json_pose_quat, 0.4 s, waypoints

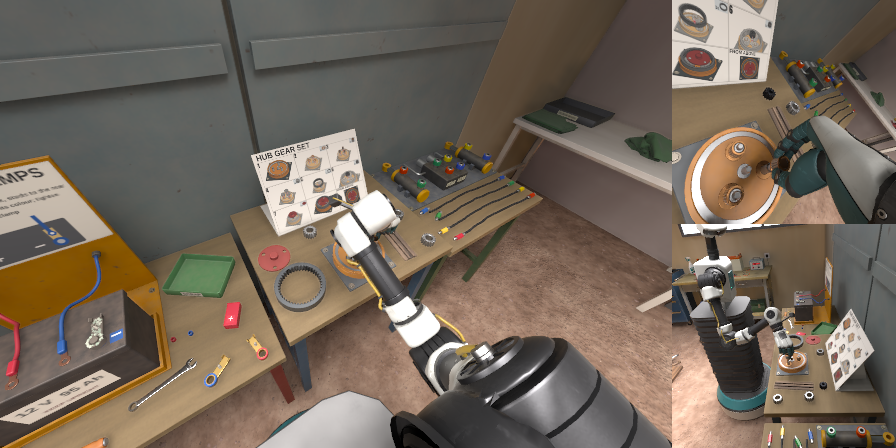R 435 -410 97, 0 0 -100, 51 -86 0, 14, tips 14 30 124, 23 57 125, 6 61 126, -10 43 56, -22 41 51. Base. Camera 99 -48 648, 57 -39 -72, -53 -85 4
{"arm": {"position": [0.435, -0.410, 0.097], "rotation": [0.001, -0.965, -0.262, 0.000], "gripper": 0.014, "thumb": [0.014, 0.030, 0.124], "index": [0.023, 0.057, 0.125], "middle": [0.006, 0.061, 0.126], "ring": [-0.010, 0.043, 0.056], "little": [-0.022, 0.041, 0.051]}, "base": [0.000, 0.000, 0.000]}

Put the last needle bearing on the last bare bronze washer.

{"arm": {"position": [0.436, -0.409, 0.090], "rotation": [0.001, -0.965, -0.263, 0.001], "gripper": 0.000, "thumb": [0.015, 0.051, 0.117], "index": [0.022, 0.048, 0.122], "middle": [0.006, 0.049, 0.120], "little": [-0.021, 0.041, 0.051]}}
